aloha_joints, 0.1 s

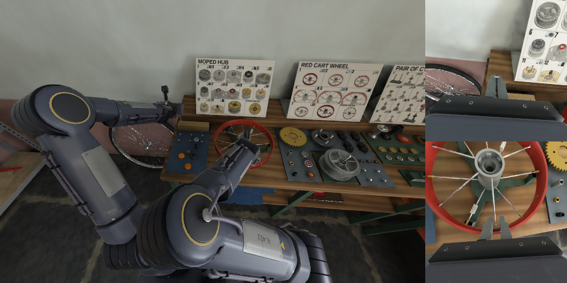R joints -87 69 -82 126 63 35 -31, 411 -110 91, 41 -17 -90, -4 -98 17, 15. L joints 8 32 8 100 -137 17 118, 660 248 175, 85 1 -52, 2 -100 1, 2. Torso joints 479. Base. Head 5 52. Camera 47 9 678, 61 5 -79, 9 -100 0
[0.136, 0.550, 0.131, 1.751, -2.392, 0.300, 2.057, 0.02, -1.516, 1.205, -1.426, 2.200, 1.100, 0.602, -0.539, 0.14, 0.479, 0.000, 0.000, 0.000, 0.087, 0.906]

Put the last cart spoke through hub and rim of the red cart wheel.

[-0.134, 0.515, -0.150, 1.724, -1.940, 0.211, 1.801, 0.00, -1.533, 1.136, -1.496, 2.183, 1.024, 0.643, -0.583, 0.14, 0.479, 0.000, 0.000, 0.000, 0.087, 0.906]
